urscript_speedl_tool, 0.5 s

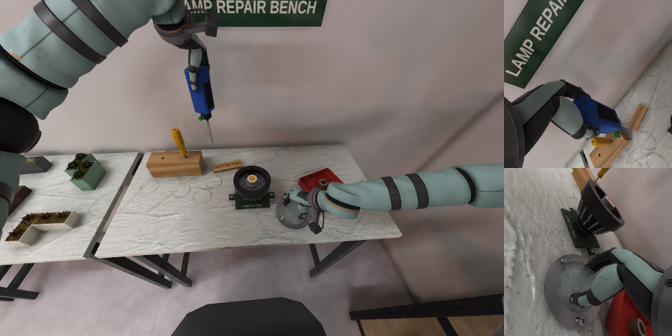R 142 517 281, 0 100 0, -61 0 79, 48, tips 13 8 105, 18 68 105, 3 69 105. L -121 177 436, -2 100 -2, -6 -2 -100, 36, tips 3 -13 103, 19 -58 105, 5 -64 105. Base. Head -4 40. Camera 536, 1 74 67, 100 -1 0

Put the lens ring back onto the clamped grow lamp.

speedl(in_tool([-0.002, 0.000, -0.100, 0.00, 0.00, 0.00]), a=5) # right
rq_move(149) # right
set_thumb([-0.001, -0.009, 0.000]) # right
set_index([-0.001, 0.003, 0.001]) # right
set_middle([-0.001, 0.004, 0.002]) # right
speedl(in_tool([0.000, 0.000, 0.000, 0.00, 0.00, 0.00]), a=5) # left
rq_move(190) # left
set_thumb([0.003, -0.001, 0.000]) # left
set_index([0.000, 0.000, 0.000]) # left
set_middle([0.000, 0.000, 0.000]) # left
set_base([0.000, 0.000, 0.000])
set_head([0.00, 0.00])
